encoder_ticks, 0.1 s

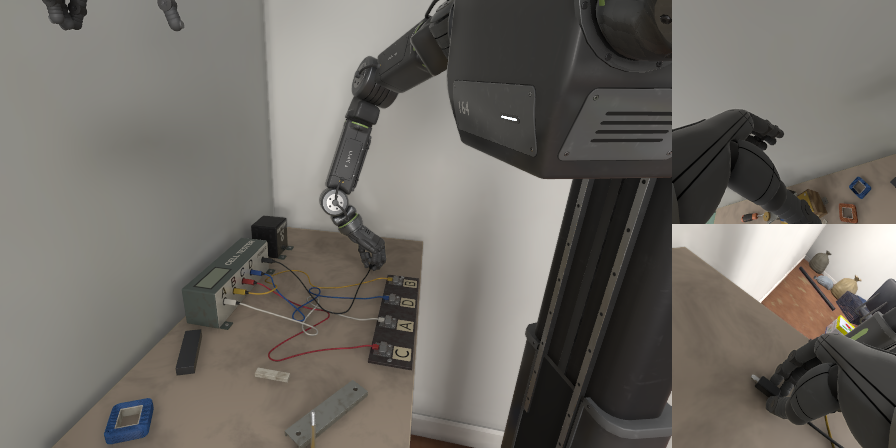R joints 51 71 -121 86 -77 55 30, 160 -445 13, -4 -8 -100, -92 38 0, 8, tips 13 27 105, 20 50 105, 5 47 105, -8 34 56, -18 33 49. L joints 135 15 -113 100 94 -68 82, 511 -15 531, 0 0 -100, -100 0 0, 81, tips 13 10 103, 18 -89 104, 3 -90 105, -11 -90 102, -24 -88 86. Torso joints 910. Base. Camera 336 434 487, -9 -92 -37, -100 9 1
2633,2853,667,3032,1168,2669,2394,8,13,27,105,20,50,105,5,47,105,-8,34,56,-18,33,49,3581,2218,758,3181,3120,1276,2984,81,13,10,103,18,-89,104,3,-90,105,-11,-90,102,-24,-88,86,910,0,0,2048

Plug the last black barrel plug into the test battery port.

2632,2852,668,3030,1168,2668,2393,6,13,29,105,20,50,105,5,48,105,-8,34,56,-17,33,50,3580,2218,758,3180,3120,1276,2983,81,13,10,103,18,-89,104,3,-90,105,-11,-90,102,-24,-88,86,910,0,0,2048
